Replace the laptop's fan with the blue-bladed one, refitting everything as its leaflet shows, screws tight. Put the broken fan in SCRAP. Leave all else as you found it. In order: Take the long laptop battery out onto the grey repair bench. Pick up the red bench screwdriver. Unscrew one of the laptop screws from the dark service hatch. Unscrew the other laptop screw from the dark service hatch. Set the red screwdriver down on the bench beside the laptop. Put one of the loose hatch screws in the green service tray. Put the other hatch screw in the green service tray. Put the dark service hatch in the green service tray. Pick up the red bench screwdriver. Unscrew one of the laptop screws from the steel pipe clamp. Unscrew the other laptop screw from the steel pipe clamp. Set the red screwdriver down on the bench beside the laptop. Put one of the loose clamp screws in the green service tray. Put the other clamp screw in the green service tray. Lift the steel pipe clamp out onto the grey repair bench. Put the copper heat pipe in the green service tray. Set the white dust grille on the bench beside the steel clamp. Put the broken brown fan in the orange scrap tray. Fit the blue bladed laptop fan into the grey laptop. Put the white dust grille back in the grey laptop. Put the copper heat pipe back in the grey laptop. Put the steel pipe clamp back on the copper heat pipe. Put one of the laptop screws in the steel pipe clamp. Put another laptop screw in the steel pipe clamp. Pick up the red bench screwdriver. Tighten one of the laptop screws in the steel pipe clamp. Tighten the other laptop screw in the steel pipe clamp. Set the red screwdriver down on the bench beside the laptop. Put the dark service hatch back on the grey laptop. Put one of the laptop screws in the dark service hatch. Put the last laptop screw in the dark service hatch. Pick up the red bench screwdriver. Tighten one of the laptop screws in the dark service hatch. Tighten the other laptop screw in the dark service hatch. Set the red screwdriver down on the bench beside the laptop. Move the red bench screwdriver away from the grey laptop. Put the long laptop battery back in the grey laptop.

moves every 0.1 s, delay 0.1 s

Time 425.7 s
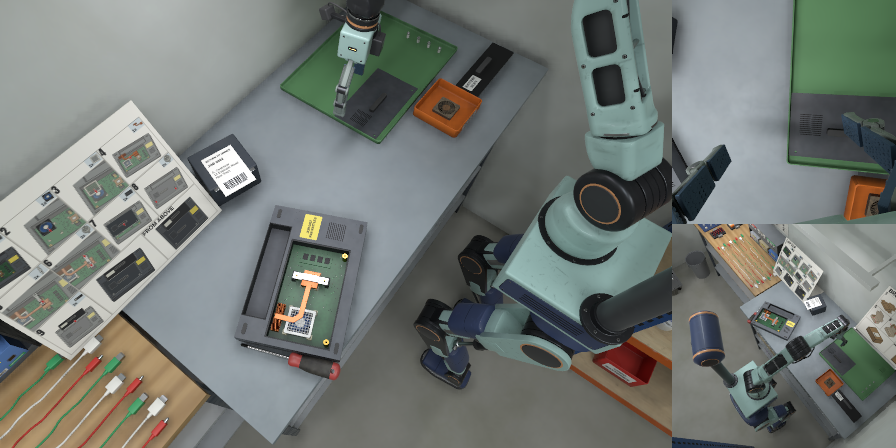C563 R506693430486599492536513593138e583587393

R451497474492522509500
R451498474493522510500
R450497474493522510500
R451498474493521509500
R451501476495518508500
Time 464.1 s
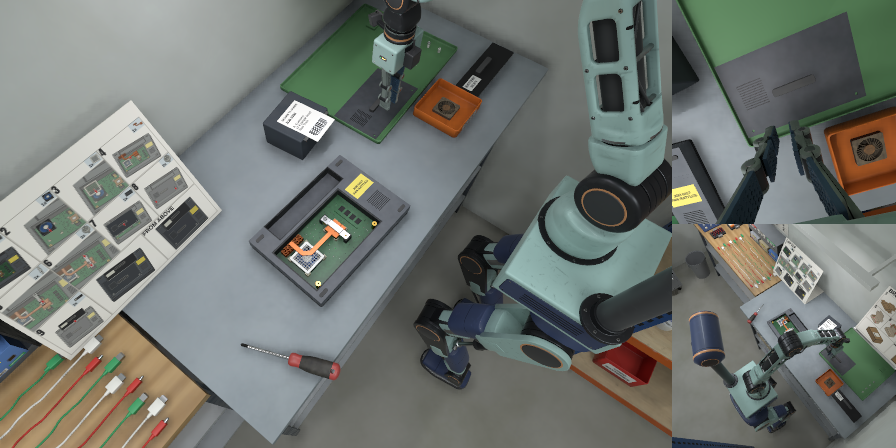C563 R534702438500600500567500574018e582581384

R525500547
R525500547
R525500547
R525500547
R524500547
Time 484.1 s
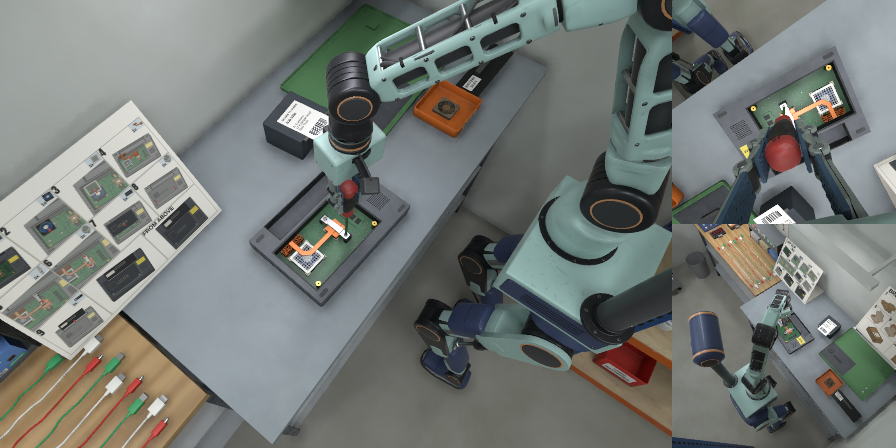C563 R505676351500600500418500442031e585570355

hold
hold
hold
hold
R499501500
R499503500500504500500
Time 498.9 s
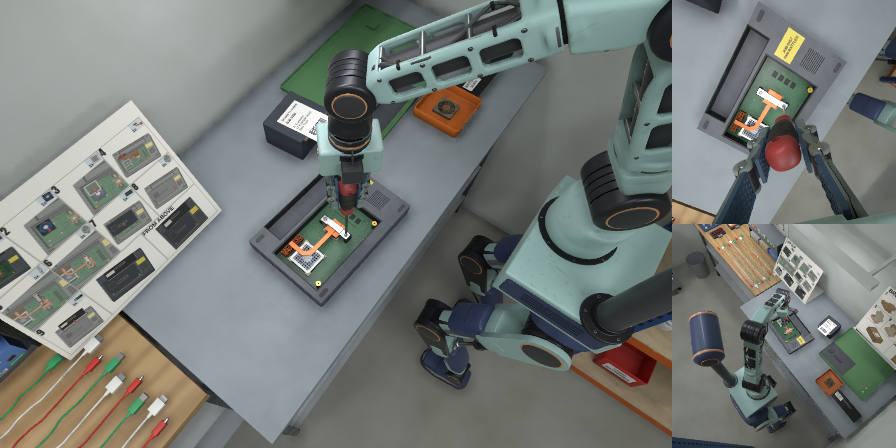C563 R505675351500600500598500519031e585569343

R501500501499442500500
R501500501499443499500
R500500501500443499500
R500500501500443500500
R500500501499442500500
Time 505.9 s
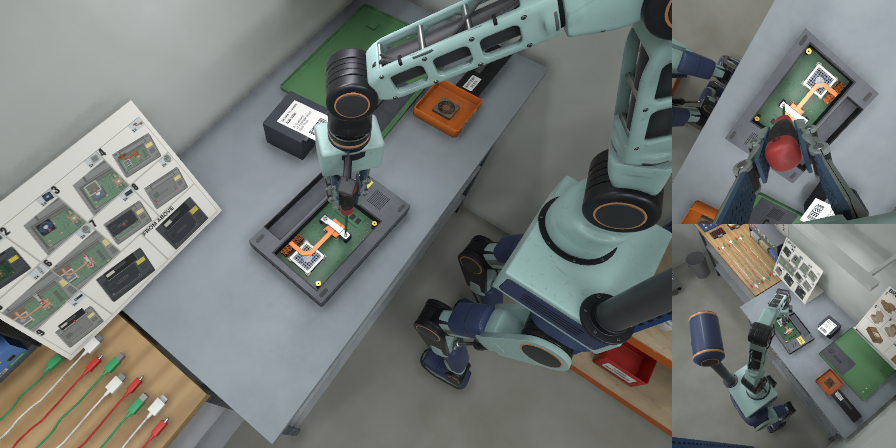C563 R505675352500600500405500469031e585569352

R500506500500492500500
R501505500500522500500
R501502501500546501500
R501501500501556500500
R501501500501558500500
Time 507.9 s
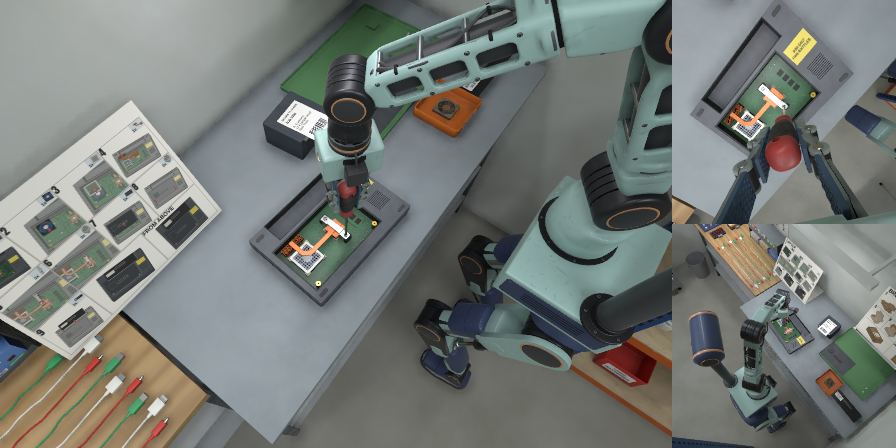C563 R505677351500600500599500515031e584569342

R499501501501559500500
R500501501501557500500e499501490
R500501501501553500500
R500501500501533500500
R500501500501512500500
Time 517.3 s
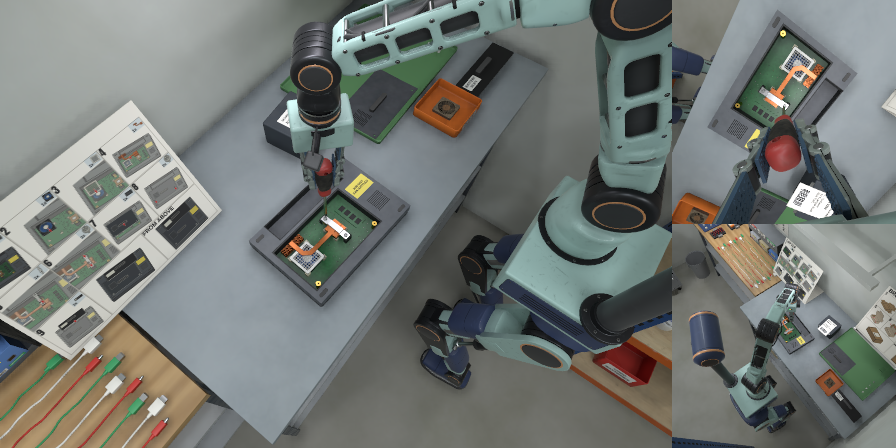C563 R494674361500600500403501474031e577574357

R500501500
hold
hold
R500504500500500500500
R500508500500503501500
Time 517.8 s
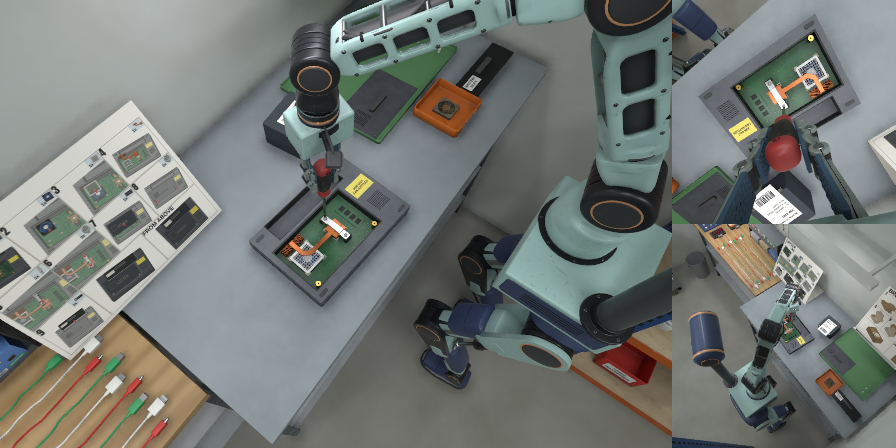C563 R494675362500600500414500448031e576575359

R501506500501524501500
R501502500501546501500
R501501500500555500500
R501501500500557500500
R501501499500558500500e498499486
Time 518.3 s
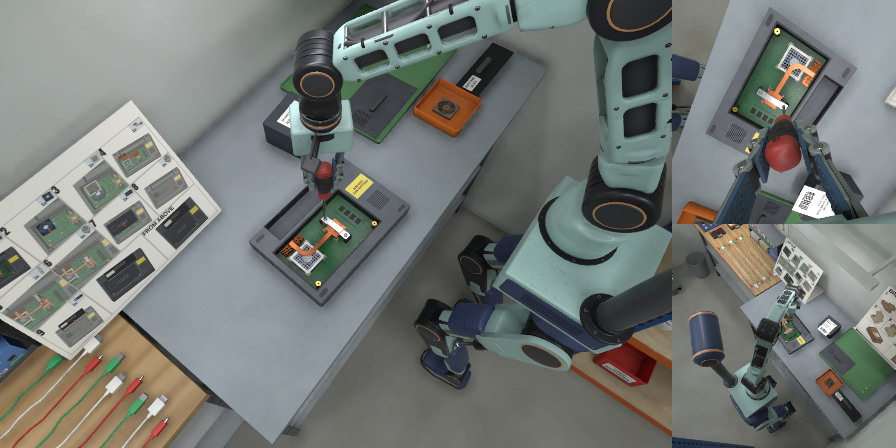C563 R494677362500600500400500501031e576574356

R501501498501558500500
R500501498501557500500
R500501499500558500500
R500501500500557501500
R500501499500557501500
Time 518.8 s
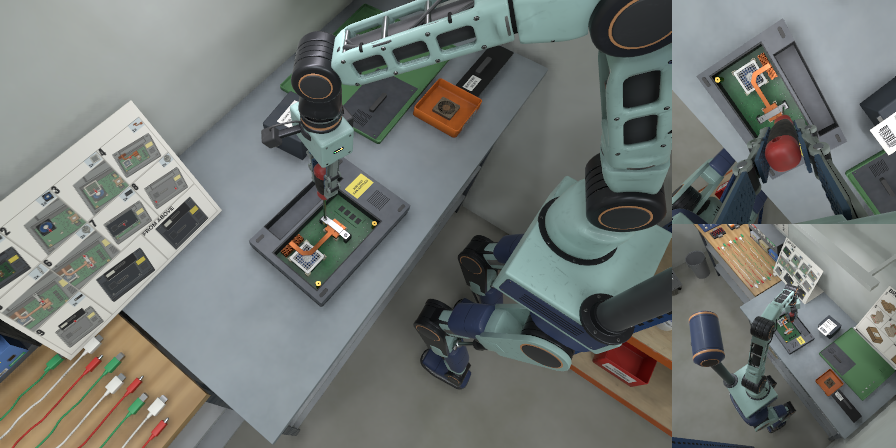C563 R495677361500600500455500589031e575574350

R500501499500557501500
R499501499500557500500
R499501499500557500500
R499501499500558500500
R499501499501559501500
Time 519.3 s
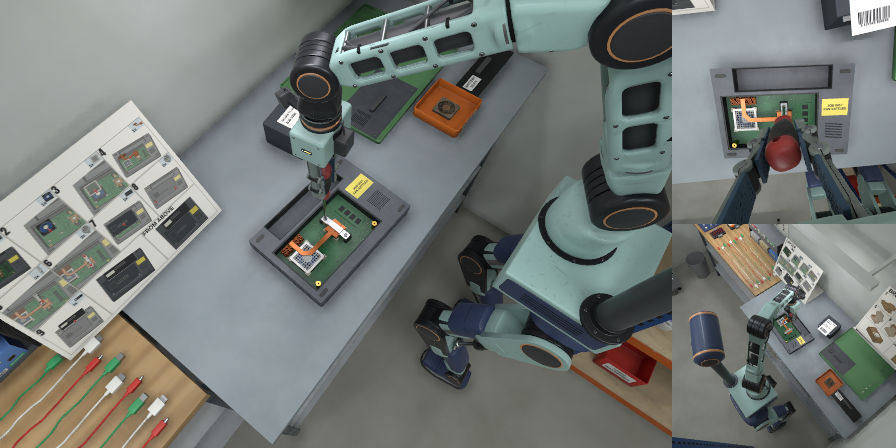C563 R495677361500600500557500582031e575574346

R499501499501557500500
R499501500500557500500
R499501501500557501500
R499501500500557501500
R499501500501558500500
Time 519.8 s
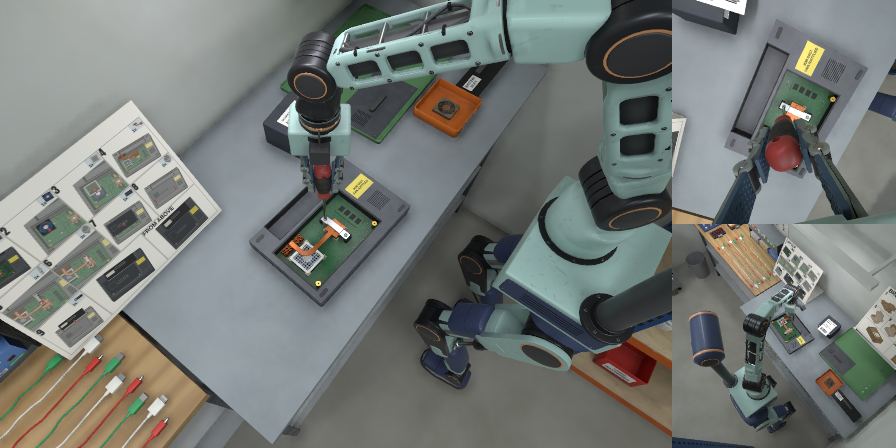C563 R494677361500600500599500488031e574574341

R499501500501557500500
R500501501500553500500
R500501501500534500500e497502491
R500501500500513500500
hold
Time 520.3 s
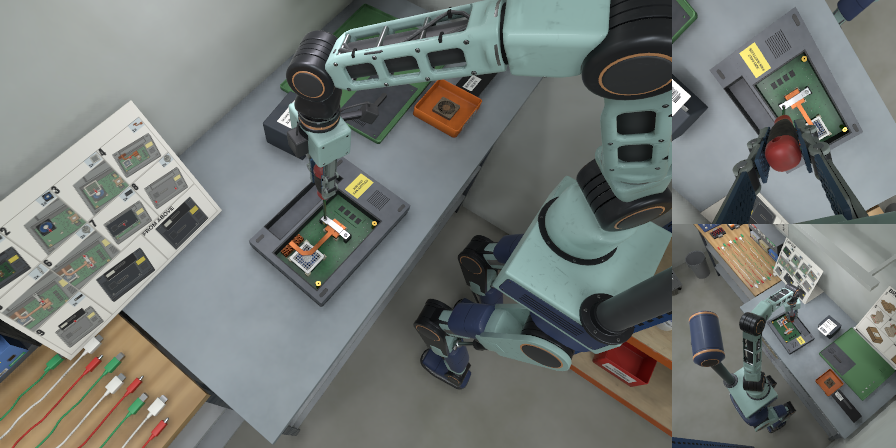C563 R494677361499600500549500413031e572575336

hold
R499497500
R499494500500495500500
R499495500500475500500
R500498500500454500500
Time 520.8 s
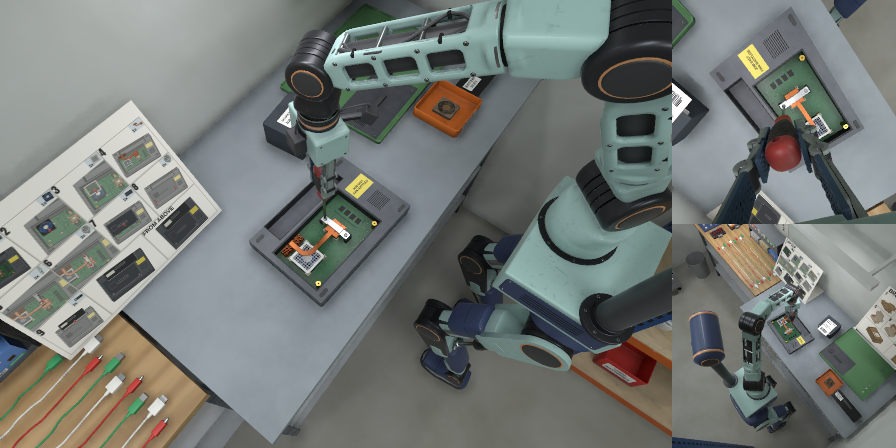C563 R494676361500600500549500413031e573575336

R501500500500444499500
R502499499500443499500
R501499499499443500500
R501500500499442500500
R501500500499442500500
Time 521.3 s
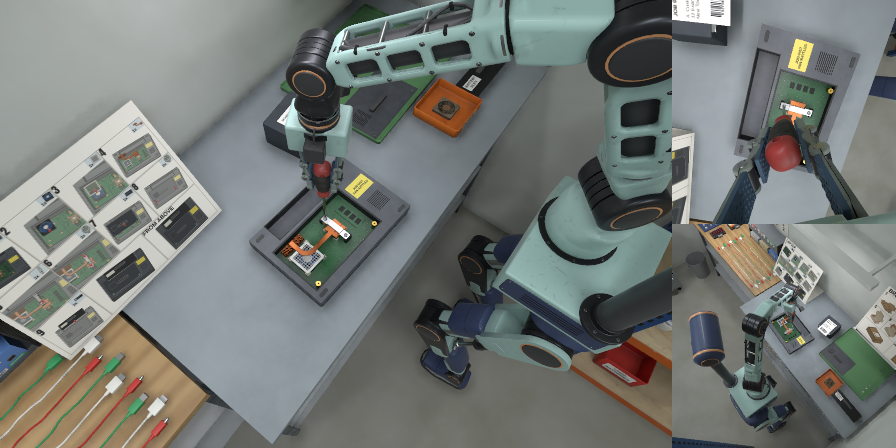C563 R494675360500600500600500492031e574574341

R501500500500442500500
R501499501500442500500
R501499501500443499500
R501500501500443499500
R500500501500443500500
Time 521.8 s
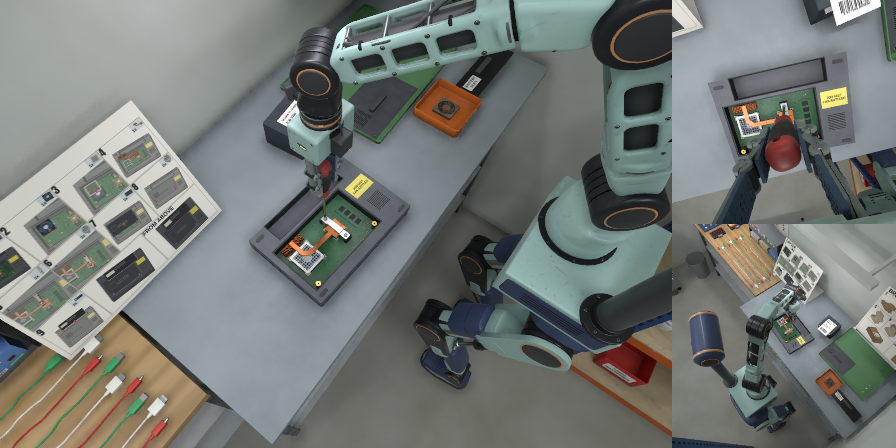C563 R495675361500600500554500584031e575573346

R500500502500443500500
R500500501500442500500
R500500501500442499500
R500500501500443499500
R499500501499443500500
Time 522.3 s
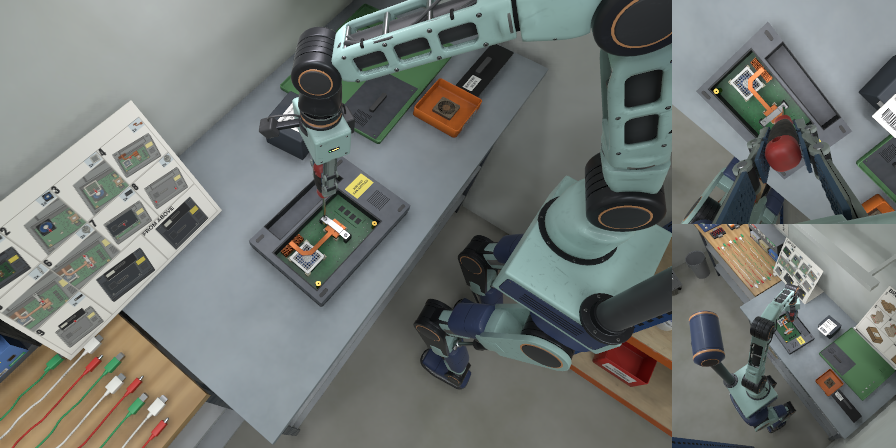C563 R495675361500600501450499587031e576573351

R499500501499443500500
R499499501500443500500e500501506
R499499500500442500500
R499500500500442500500
R499501501500446500500
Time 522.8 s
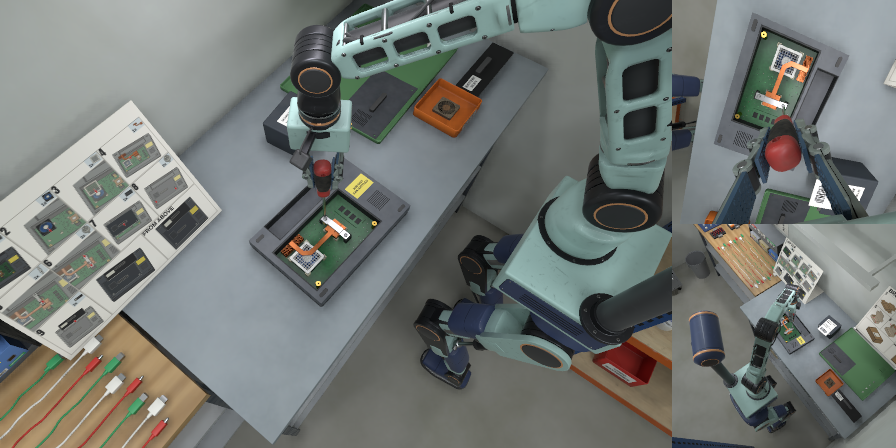C563 R494675362500600500400500497031e576574355

R499503500500466500500
R500505499500492500500
R501505499500522500500
R500503500500546501500
R500501500500556500500
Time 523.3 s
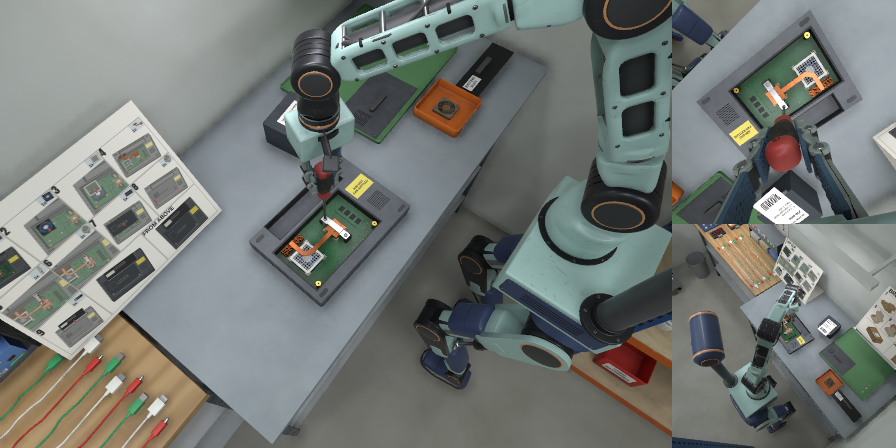C563 R494677362500600500408500461031e576574357

R500501500500558500500
R501501500501558501500
R501501499501558501500
R500501499501558501500
R500501499500557500500
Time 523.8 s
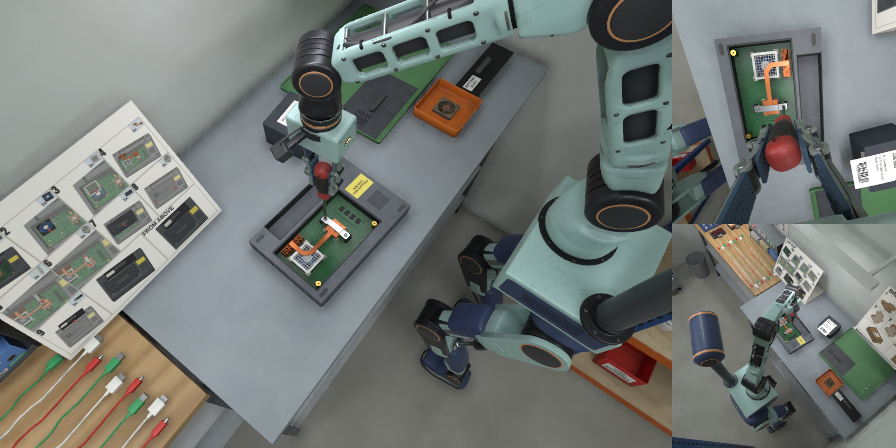C563 R495677361500600500422500562031e576574352

R500501499500557501500
R500501499501557501500
R499501499501557500500
R499501499500557500500
R499501500500558501500
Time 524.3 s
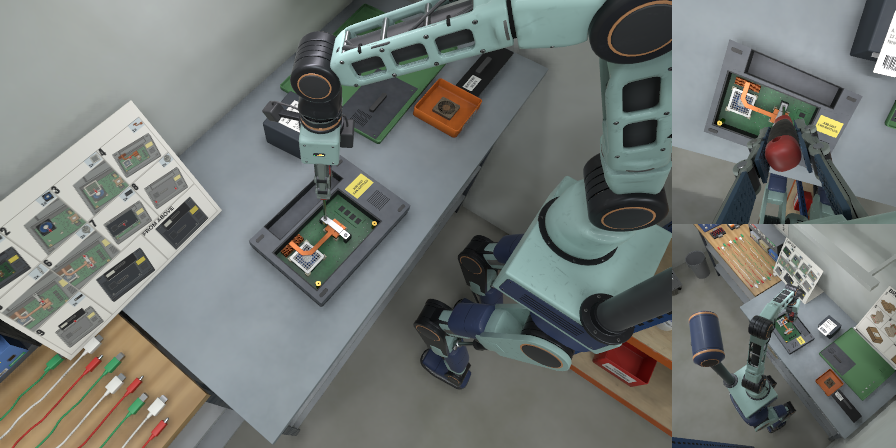C563 R495677361500600500518500598031e575574348

R499501499501558501500e499500487
R499501499501558501500
R499501499501557500500
R499501500500557501500
R499501501500558501500
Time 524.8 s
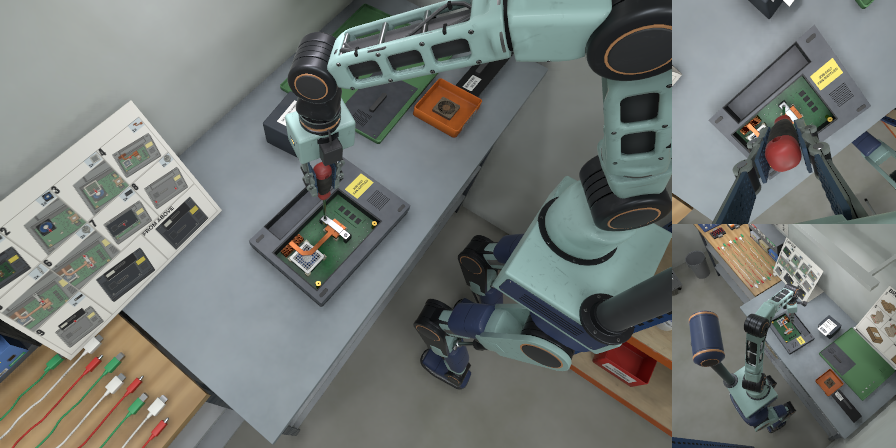C563 R494677360500600500595500530031e574574342

R499501500501558500500
R498501500501558500500
R499501501501558500500
R500501501500554501500
R500501501501534500500
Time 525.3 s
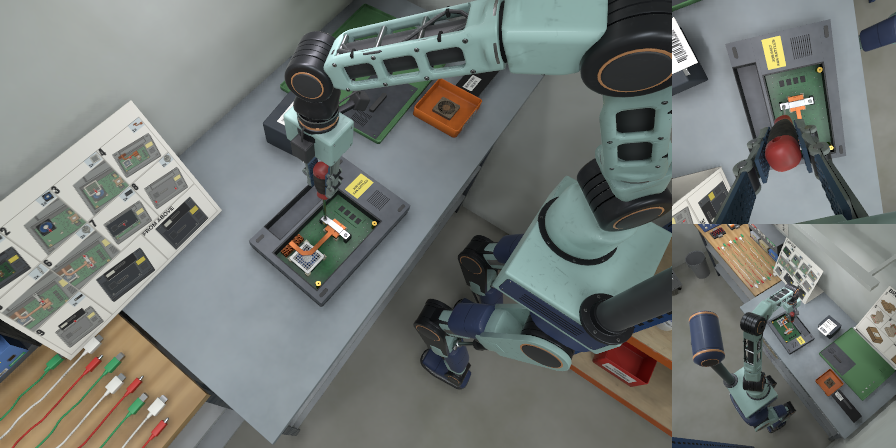C563 R494677361500600500571500430031e572575337

hold
hold
R500501500500500500500
hold
R500500500
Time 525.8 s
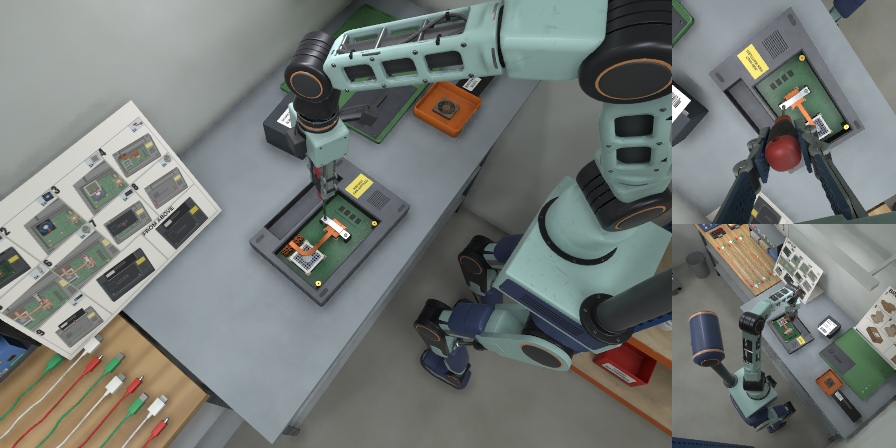C563 R494677361500600500547500412031e572575336

R500497500
R500494500500496500500
R500495500500475500500
R501498499500454500500
R501500499500445500500
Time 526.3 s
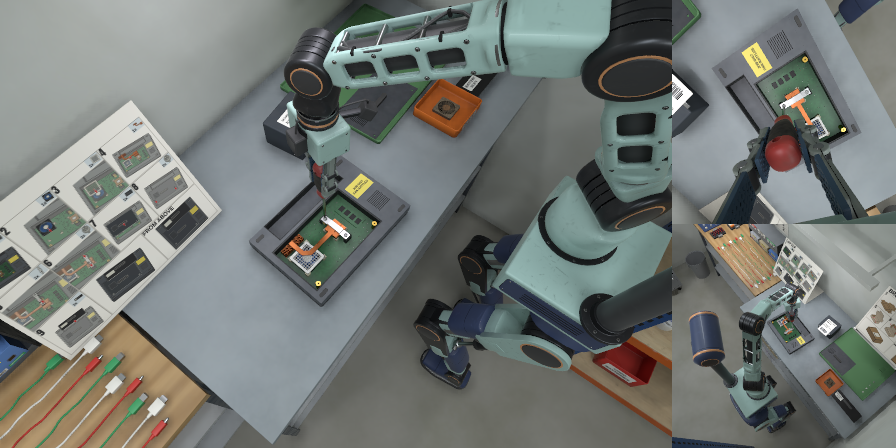C563 R494675361500600500560500420031e573575336

R501500499499443500500
R501500500499443500500
R501499501500443500500
R501499500500442500500
R501500500500442499500
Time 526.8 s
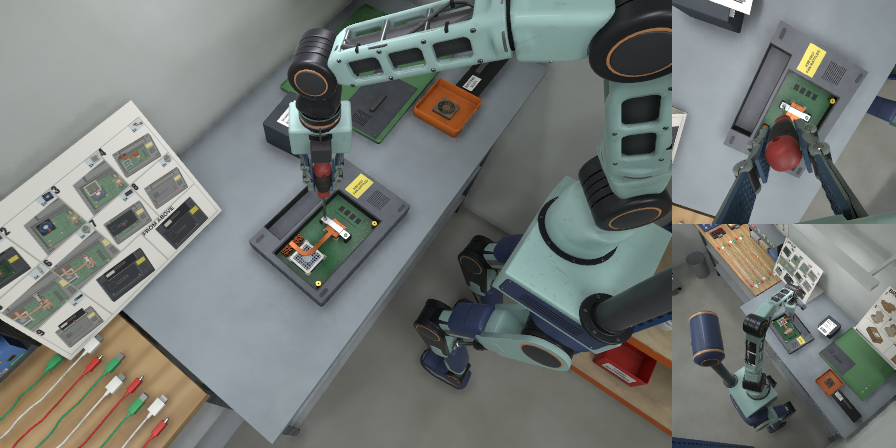C563 R494675361499600500599501514031e575574342

R501500501500443499500e500500505
R501500501499443500500
R501500500499442500500
R500500501500443500500
R500499501500443500500
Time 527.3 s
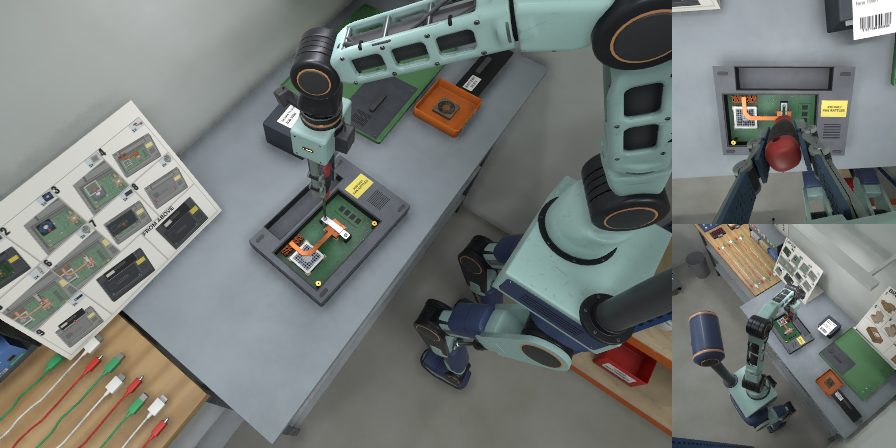C563 R495675361500600500534500594031e575573346

R500499501500442500500
R500500502500443499500
R499500502500442499500
R499500501500442500500
R500500501500442500500
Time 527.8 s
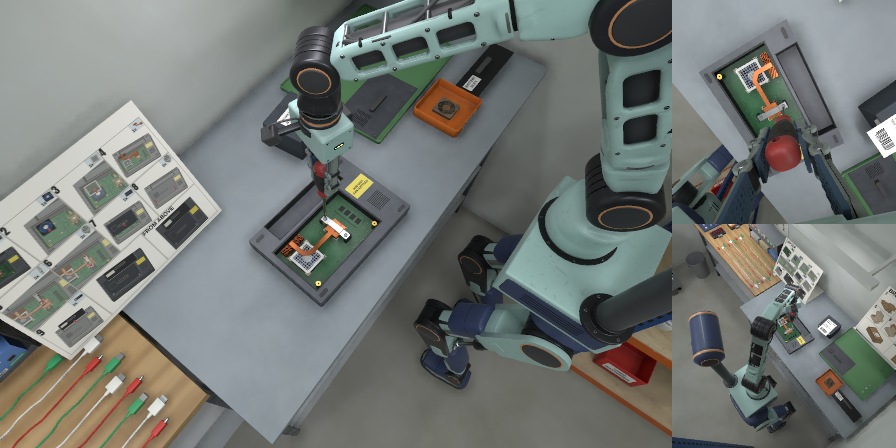C563 R494675362500600500433500574031e576574351

R499500500500443500500
R498500500499443500500
R499499500499442500500
R499500500500446500500
R499503500500466500500
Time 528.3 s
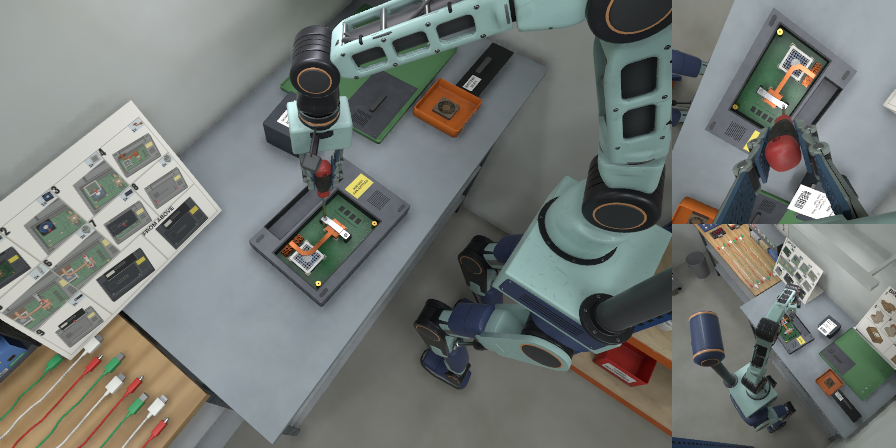C563 R494675362500600500403500476031e576574356

R500506500500492500500
R501505500500522500500
R501502500500546500500
R501501500501556500500
R501501500501558500500
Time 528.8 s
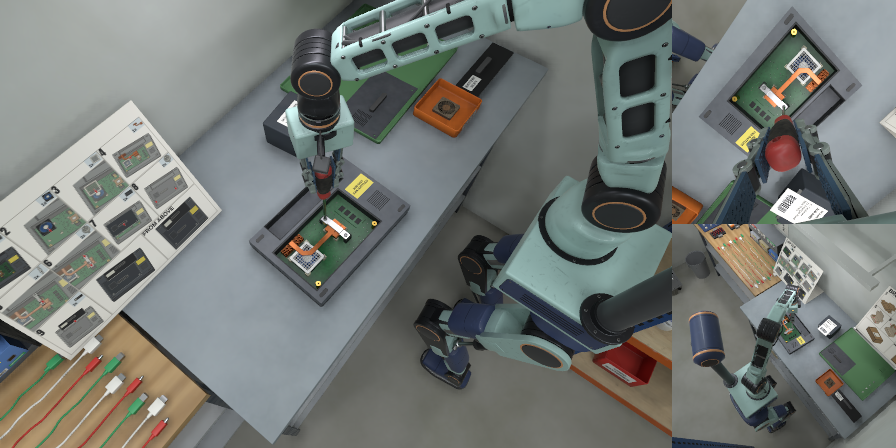C563 R494677362500600500402500480031e576574357

R501501500501558501500
R501501499500557501500e499498487
R500501499500558500500
R500501499501558500500
R500501499501556500500
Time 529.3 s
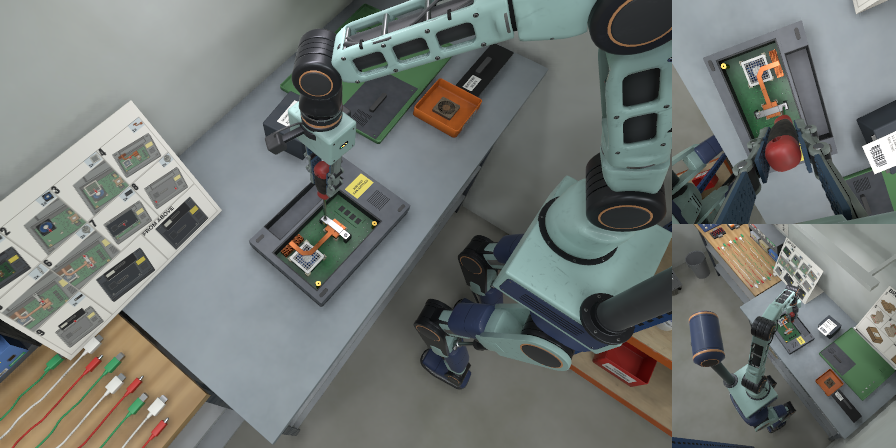C563 R495677361500600500438500578031e575574351

R500501499500558501500
R499501499500558501500
R499501499501558500500
R499501499501557500500
R499501500500558501500
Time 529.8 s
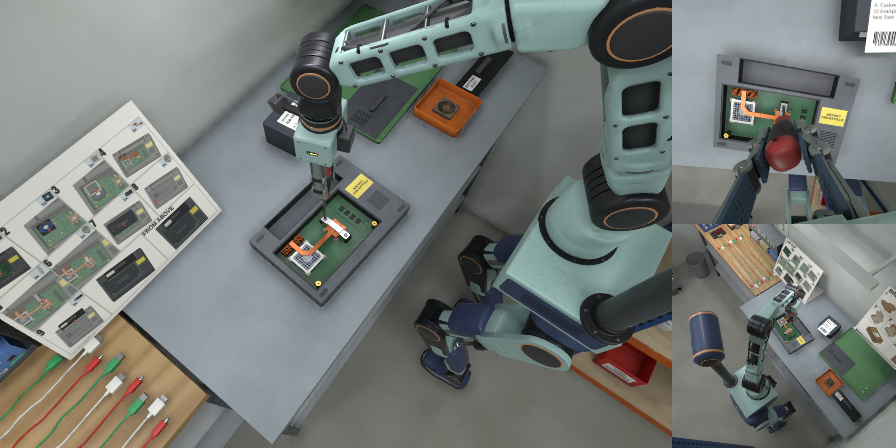C563 R495677361500600500539500592031e574574346

R499501500500558501500
R499501500501557501500
R499501500501557500500
R499501500501557500500
R499501501501558500500
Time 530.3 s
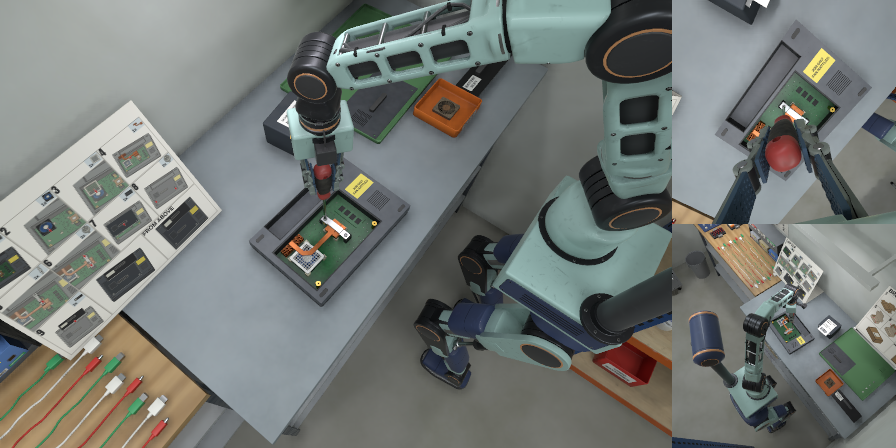C563 R494677361500600500600500510031e573574341

R499501501501558500500e497503486
R500501501501558501500
R500501500501554500500
R499501500501533500500
R499501500500512500500
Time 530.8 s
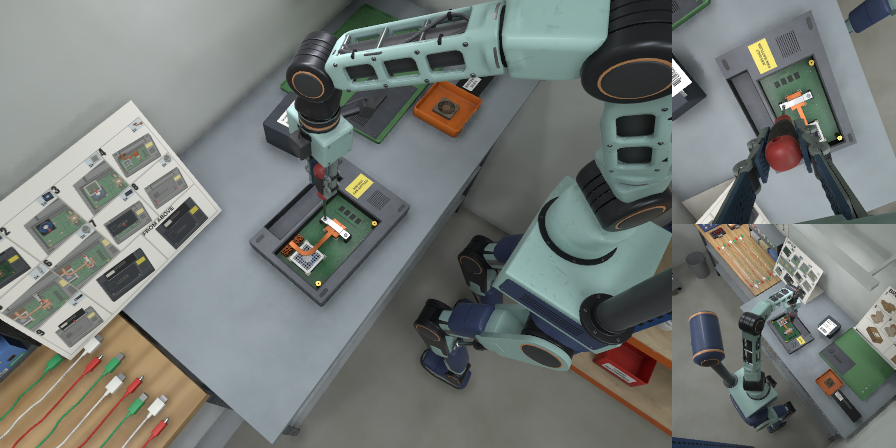C563 R494677361499600500556500417031e572575335

R500501500500502500500
hold
hold
R500498500
R500495500500495500500
R500494500500475500500
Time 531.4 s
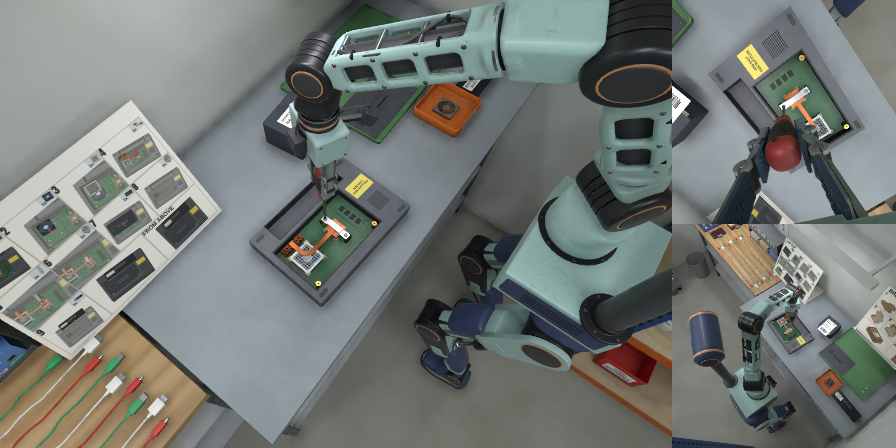C563 R494677361500600500547500412031e572575334

R500497499500454500500
R501499499500445500500
R501500500500443500500
R501500500500443500500
R501500500499442499500
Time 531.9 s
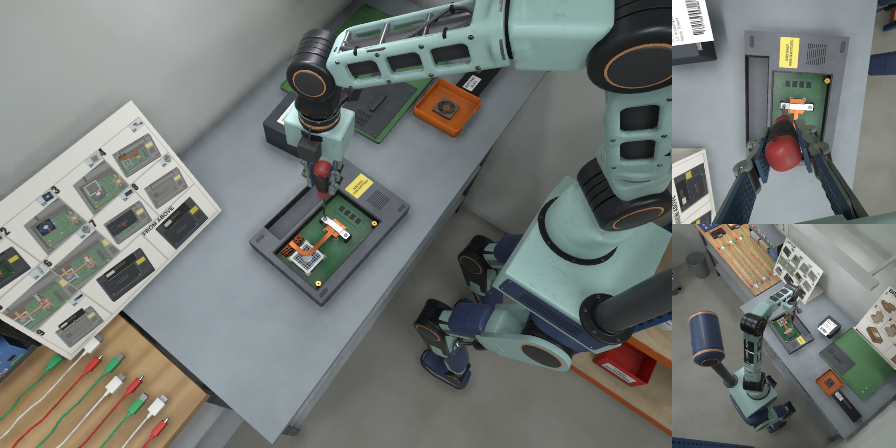C563 R494675361499600500596501471031e574574339

R501499500500442499500
R501499501500443500500
R501500500499443500500
R501500501499443499500
R500500501500442499500
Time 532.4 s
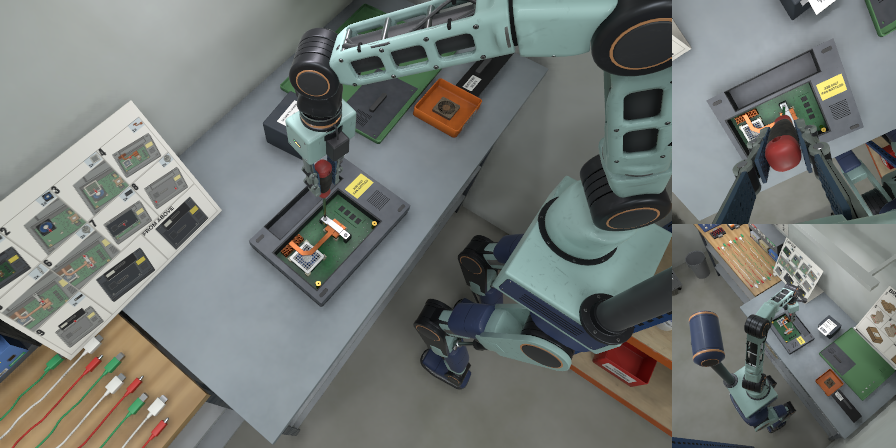C563 R495675361500600500571500571031e575573344

R500500501500442500500
R500500501500442500500
R501500502500443500500
R500500501500443500500
R499499501499443500500e500500505
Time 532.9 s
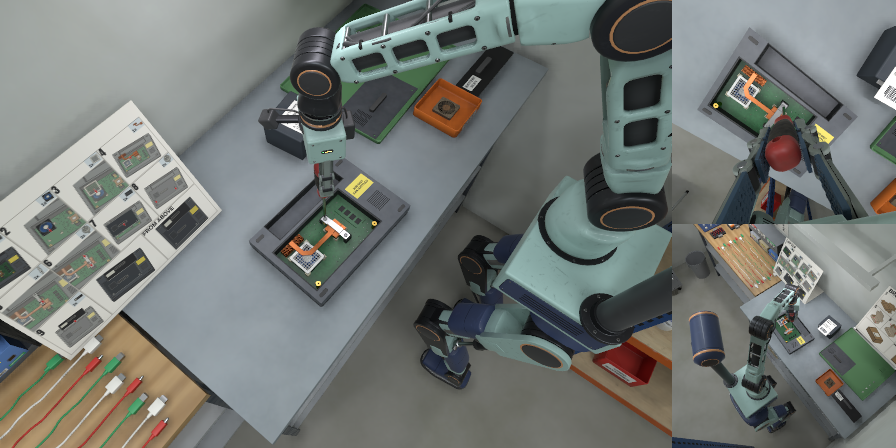C563 R495675361500600501470499595031e576573349

R499499501500442499500
R499500500500442499500
R499500501500444500500
R499500501499443500500
R499500500499442500500
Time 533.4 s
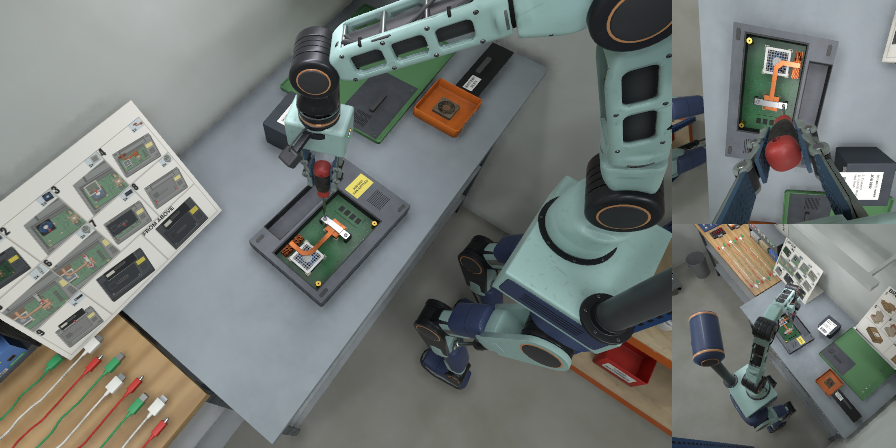C563 R494675362500600501402500519031e576574353

R499500500500446500500
R500503500500467500500
R500506500500492500500
R500505500500522500500
R501502500500546501500
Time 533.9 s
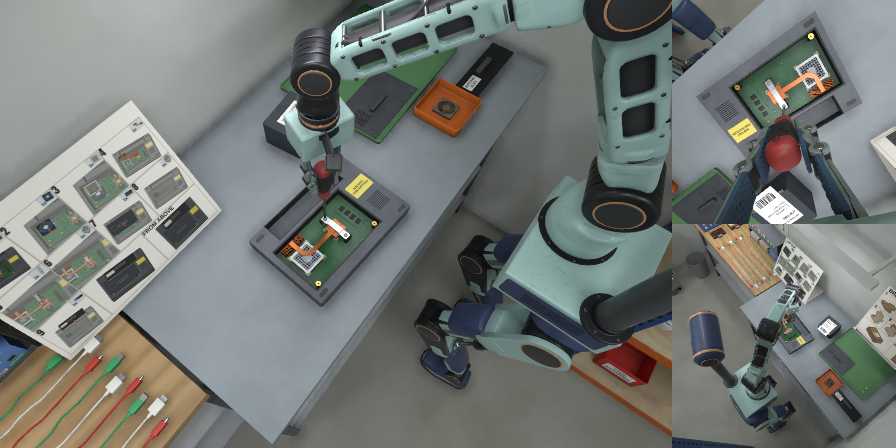C563 R494676362500600500413500450031e576574357

R501501500501555501500
R501501499501557500500
R500501500500558500500
R501501500500557501500
R500501499500558501500
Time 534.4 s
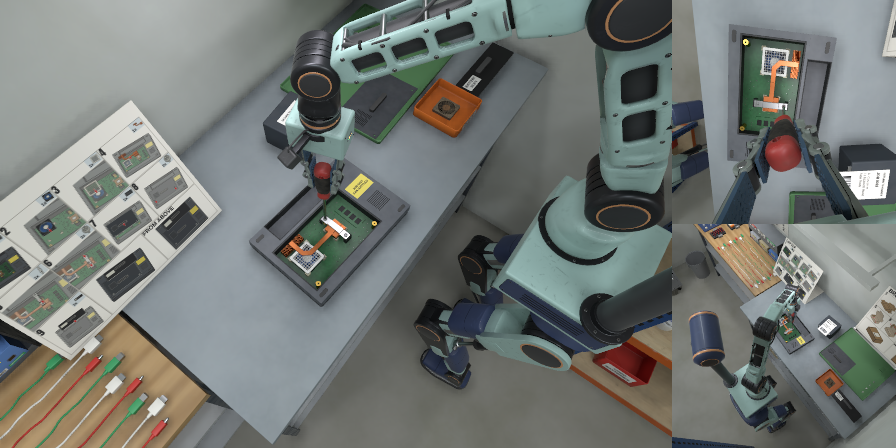C563 R494677362500600500410500544031e575574352

R500501499501558500500
R499501499501558500500
R500501499500557501500
R500501499500557501500
R499501499501558501500
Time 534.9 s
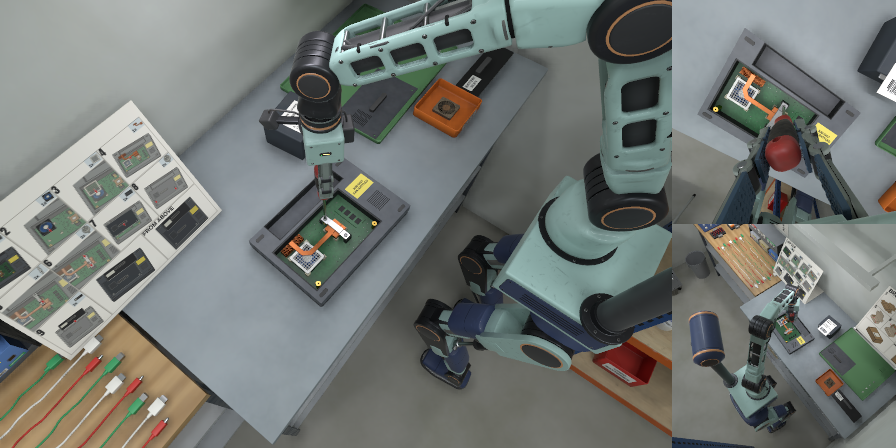C563 R495677361500600500496500600031e575574348

R499501499501557500500
R499501500500558501500e497501487
R499501500500558501500
R499501500501558500500
R499501500501558500500
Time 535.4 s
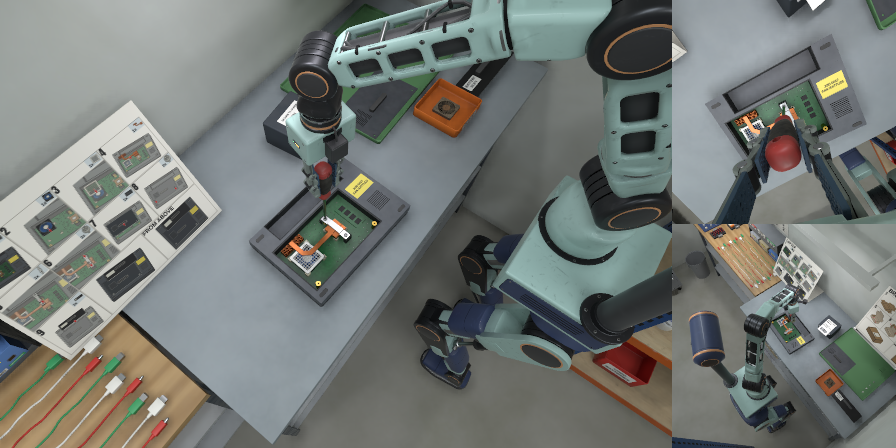C563 R494677361500600500587500550031e574574342

R499501500501557501500
R499501500501557500500
R499501501501558500500
R499501501501558500500
R500501501501553500500
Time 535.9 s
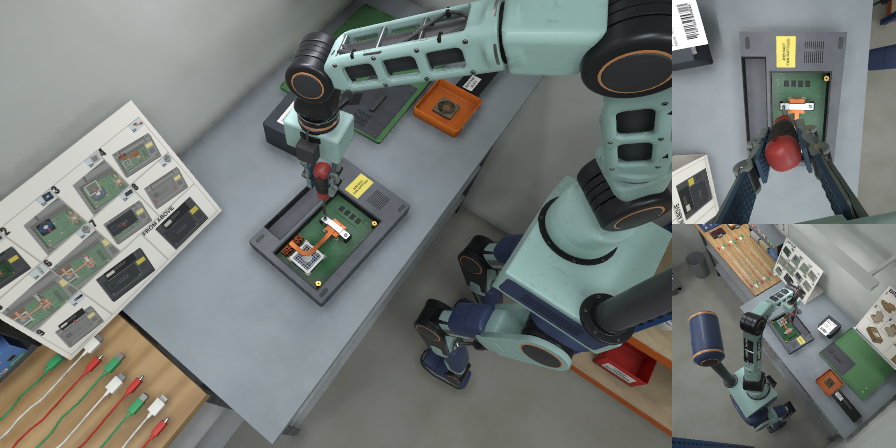C563 R494677361500600500584500446031e572575337

R500501501500534500500
R500501500500511500500
hold
hold
R500498500500500500500
